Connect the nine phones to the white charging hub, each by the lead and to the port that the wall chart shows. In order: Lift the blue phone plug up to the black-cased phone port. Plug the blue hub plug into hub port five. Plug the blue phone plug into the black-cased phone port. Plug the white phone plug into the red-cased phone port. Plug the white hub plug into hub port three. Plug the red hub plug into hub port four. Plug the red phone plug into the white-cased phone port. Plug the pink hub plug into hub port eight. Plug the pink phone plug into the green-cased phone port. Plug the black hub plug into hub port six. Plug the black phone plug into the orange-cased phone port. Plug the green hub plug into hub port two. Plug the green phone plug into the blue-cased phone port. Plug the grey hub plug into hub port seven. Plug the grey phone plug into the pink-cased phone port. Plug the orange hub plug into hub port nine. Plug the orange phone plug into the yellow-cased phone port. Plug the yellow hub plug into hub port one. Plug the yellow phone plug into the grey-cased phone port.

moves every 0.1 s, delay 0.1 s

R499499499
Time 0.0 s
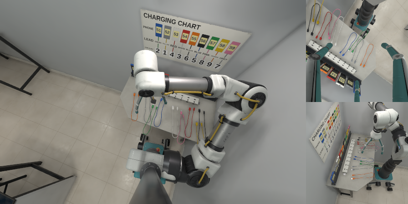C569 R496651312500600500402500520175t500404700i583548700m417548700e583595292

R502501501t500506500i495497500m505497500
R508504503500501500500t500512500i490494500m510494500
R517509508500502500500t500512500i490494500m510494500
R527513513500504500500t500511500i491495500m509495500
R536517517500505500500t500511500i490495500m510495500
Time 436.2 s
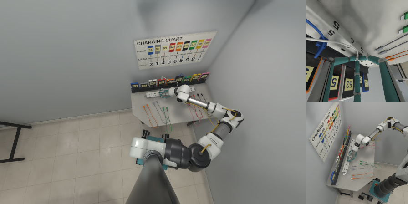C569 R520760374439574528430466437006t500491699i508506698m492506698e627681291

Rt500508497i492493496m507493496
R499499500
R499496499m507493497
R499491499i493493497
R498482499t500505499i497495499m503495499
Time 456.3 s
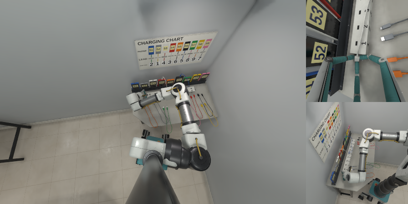C569 R481767370527585546475552419016t500485699i512508700m488507699e545668332

Rt500507498
Ri492493497
Rt500507498i492492497
hold
hold
R499496500
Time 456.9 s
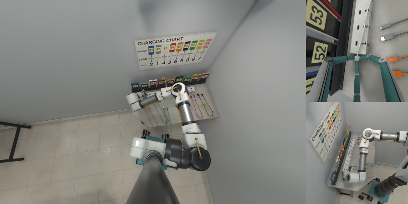C569 R481767370527585546475552419013t500486699i511508699m490506698e545668332

R499492499
R499486498t500508498i493491497m504498499
R499481497t500505498i496492497m499501500
R500477496500500501500
R502477495499502502500
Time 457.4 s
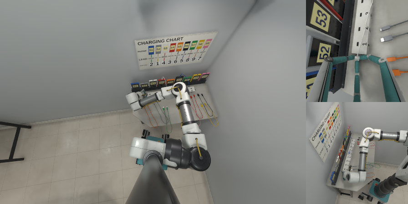C569 R481762370527585546475552419013t500486699i511508699m491506698e546665332

R505481496498506507500
R507487496496511512500
R509491498495515516500
R509493498494517517500
R509494497494517517500
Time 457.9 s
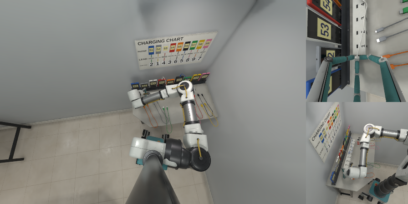C569 R482756368521589540460545420014t500486699i511507699m490506698e555664333

R509494498494517516500
R509494498493518515500
R509495498492519515500
R509495498491519515500t500506499i494493498m499500501
R509495499490519514500
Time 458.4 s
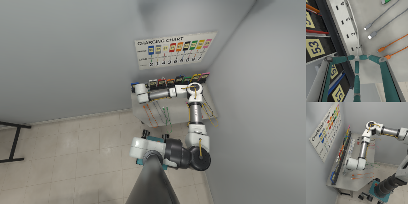C569 R485754367507596527432525431014t500486699i512507699m490506698e569668331

R509495498489519514500
R509495498489519513500e526507492
R508496498490517511500
R506496498492514509500
R503497499494509505500
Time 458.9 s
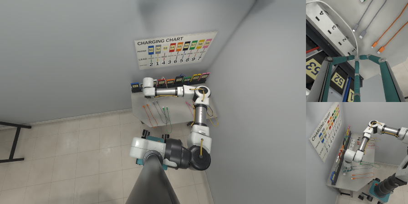C569 R489753365493599512412500452014t500486699i511507700m489506699e580671327

hold
hold
R498499499500500500500
R499499499
R499499498t500507498i493492497m501498500
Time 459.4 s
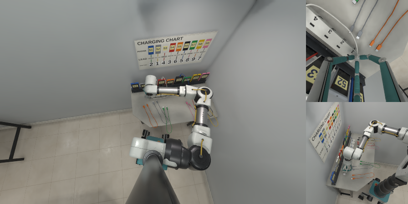C569 R489752365489599508409493459014t500486699i511507700m489506699e583672326

R500499492i493491496m502498499
R502499484t500508497
R509500471m501499499
R517500461501501500500i493491496
R529501458501506500500i492490496
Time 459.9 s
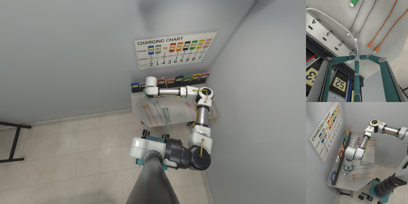C569 R491752359489599508409493459013t500486699i511507699m490505698e588673324

R537501463502513501500
R542503476504525501500
R542505488506534502500
R540507497507541503500t501509497i491489495m502499499
R538508503507542504500t501508498i492490496m501500500
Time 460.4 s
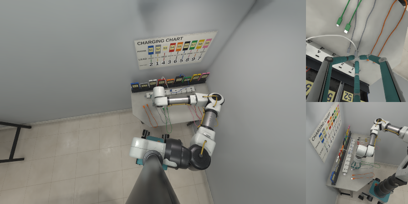C569 R506753348490598516402493482013t500486699i511507699m490505698e602677316

R534510511503538503500t501507498i493491496m500500501
R528511520496530501500i493491497e510504491
R518514530488519499500i492491496
R509514534482509497500
R502512530482503497500
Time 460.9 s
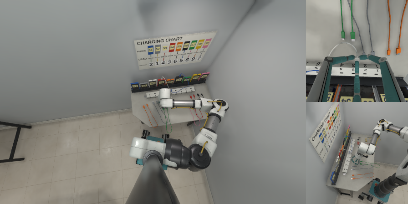C569 R521759356497599516406492534013t500486699i511507699m490506699e606681312

R500507521486501498500
R499503510492500499500
hold
R499499500
hold
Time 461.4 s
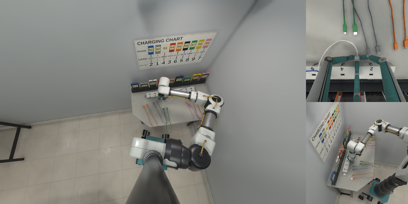C569 R522762361500600500407500536013t500486699i511507699m490506699e601680316

hold
R498499503t500506498i494492497
R497498508i495492498m499500500
R497497511t500505499i496493498
R497496512m499501500
R498495510501500500500t500504499i496494498
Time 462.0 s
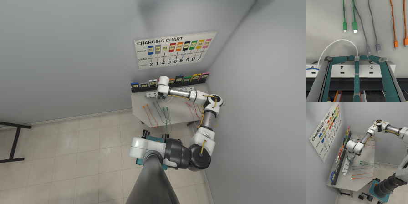C569 R521762364500600500407500536014t500486699i512508699m489506699e600680317

R498494507503500500500i496495498m501500499
R499494504506500501500
R499495502508500501500i495495498m502499499
R499495500510500501500i494495498
R498495500511500502500
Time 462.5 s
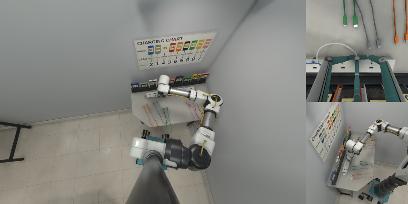C569 R521760367499600505407497536014t500486699i512507699m490506698e600679316

R498495500513500502500
R499496500514500502500
R499497500516500502500
R499498499517500502500
R499499497518500503500
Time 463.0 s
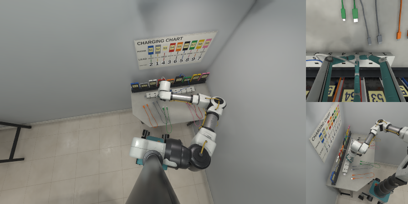C569 R521758369497597524407488535013t500486699i511508699m491505698e606681312

R499499496518500503500e516513482
R499499496513500502500
R498499497507500501500
hold
hold
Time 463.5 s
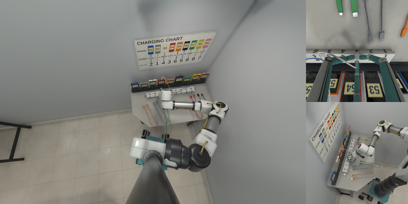C569 R520757370493589545408478531013t500486699i511508699m491505698e610686307

R499499500
hold
hold
hold
hold
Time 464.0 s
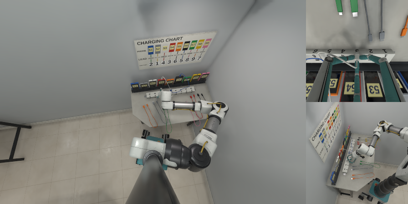C569 R520757370493589545408478531013t500486699i511508699m491505698e610686307

hold
R498499500
hold
hold
R499498498
R500496497t500506498i493495497m503498499
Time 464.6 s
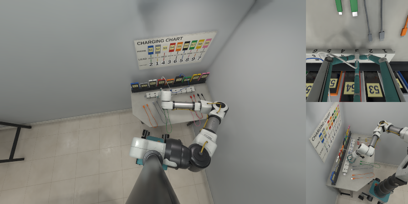C569 R520757370493589545408478531013t500486699i511508699m491505698e610686307

R500491496i492494497
R500488497499500500500t500506498
R499488502494500499500
R497491509488500498500
R495494519485500497500m501499500
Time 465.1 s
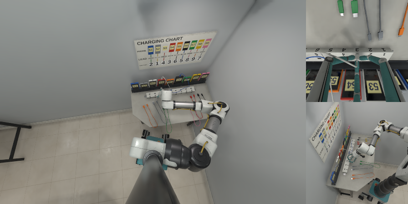C569 R521754369493590543408478531010t500486699i509509699m493504697e611684307

R494497525486500498500
R494498525489500498500t500507498i493492497m502499499
R495499520492500499500t500508497i491491496m504498498
R497498513t500510497i489490495m506497497
R498499506498500500500m505497498
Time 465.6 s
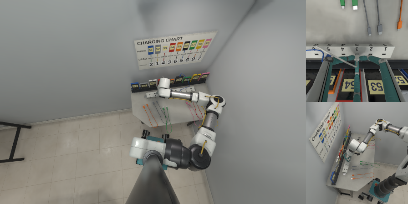C569 R519754377496597526407487535009t500487699i509509699m494503697e602678315

hold
R499499499
hold
hold
Rt500510497i489489495m506497498
hold
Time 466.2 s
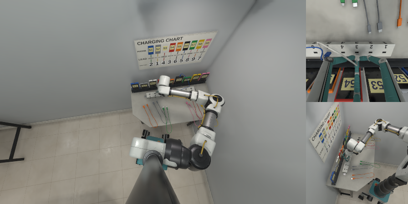C569 R519754378496597524407488535008t500487699i508510699m495503696e601678316

R500500498i489488495
Rt500511497m507497498
Ri488488494m507497497
Rt500511496m507496497
Ri487487494
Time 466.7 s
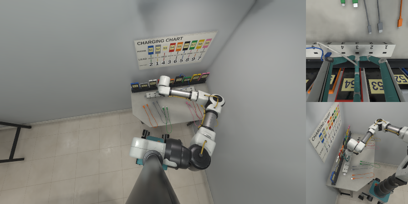C569 R519754378496597524407488535008t500487699i508510699m495503697e602678316

Rt500512496m508496497
R498499499500498499500
R498499499500496497500i487486493m508496496
R499500499499493495500t500513496i486486493m509495496
R499501498499491494500
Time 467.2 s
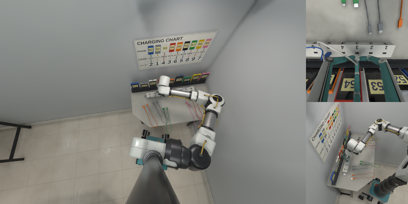C569 R519754378497597524406489533007t500487699i508510699m496502696e601678316

R499501499499491495500
R499501499
R499502500
hold
hold
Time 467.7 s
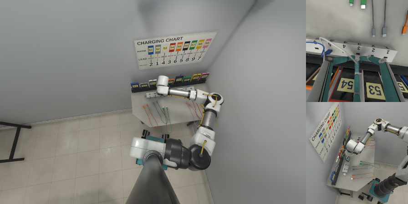C569 R520755378500597523403495524007t500488699i508510699m496502696e599676318

R498500499
hold
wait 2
R499499500496498500500t500513495i487485493
R499499500493497500500
R499499501493497500500
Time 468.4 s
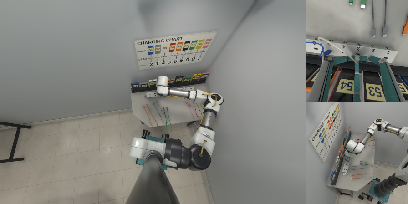C569 R519756378500598520403495523007t500488699i508509699m496502696e598676319

R499500500
R499501500
R499501500
hold
R499501500
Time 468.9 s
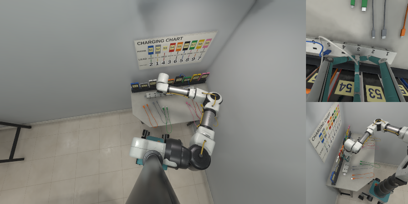C569 R519756378499599515402496521007t500488698i508509699m496502696e598676319

R499501500
R499502499e501497500
Re501498500
hold
R499502499
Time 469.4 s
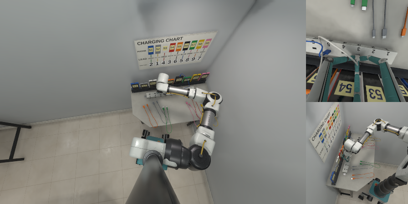C569 R519757378499599516402496521007t500488698i508510699m496502696e598675319

hold
hold
R499500499
hold
hold
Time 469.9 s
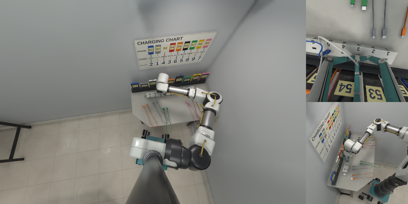C569 R519757378499599516402496521007t500488698i508510699m496502696e598675319

R499500499500500501500
Ri487484493m509496496
R499501499500500502500
hold
R499502499
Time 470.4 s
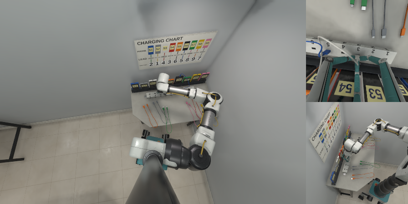C569 R519757378498599516402495521007t500488698i508509699m496502696e598675319

R500502499499500501500
hold
R500502500
hold
hold
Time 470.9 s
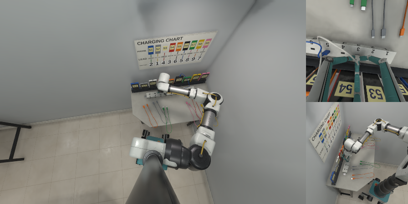C569 R519757378497599515402493521007t500488698i508509699m496503696e599676319

hold
R499502499500502500500t500516494i482481490m512493494
R499502499500503500500t500517494i481480489m513492494
R499503499500503500500
hold
R500503500
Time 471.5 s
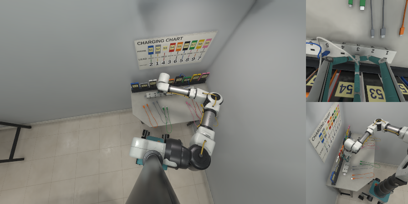C569 R519757378497599515403493524006t500488698i508509699m497502696e598676319

R500503500500499500500
R500504499
hold
hold
R499504499500499500500
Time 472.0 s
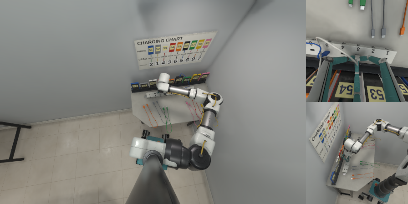C569 R519757379496599515403493523006t500488698i508509698m496502696e599676319

hold
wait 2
R499504499t500520493i479477488m516491493
R499505499m517491492
R500505499500499500500
R500506499t501520492
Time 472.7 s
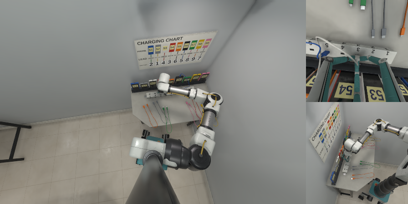C569 R519758379496599515403493522006t500488698i508509698m497502696e599677319

hold
R500506499500499500500
R500506499
R500507499
hold
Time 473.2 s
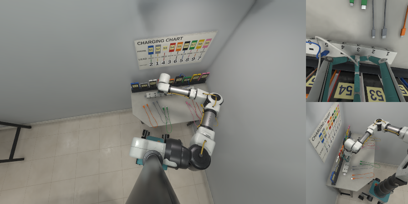C569 R519758379495599515402492521006t500488698i508509698m497502695e599677319

R500508498
Ri479475488
hold
hold
hold
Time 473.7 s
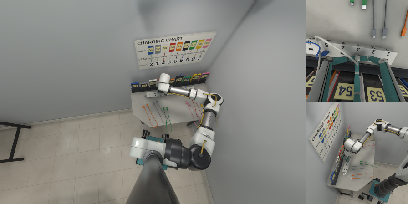C569 R519758379495599516402492520005t500488697i507510698m497502695e599677319

Rt501521492i478474486m517491492
R499506498t501522492i476473485m518490492
hold
R498506498499499499500i477473485
hold
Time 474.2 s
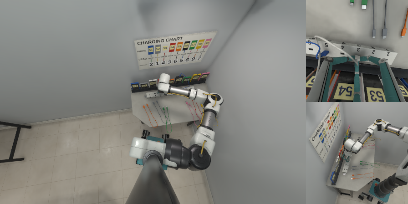C569 R519758379495599515402492520005t500488698i507509698m497501695e599677319

R498507498499498499500
hold
hold
R498507498500500500500
Rt501523491i478472486m517492492
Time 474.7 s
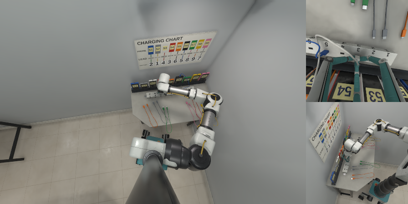C569 R519759379496599515402493519005t500488698i507509698m497501695e598677319

hold
hold
hold
R499502498t501529488i471469481m522489489
R499501499t501541478i457461466m537481476
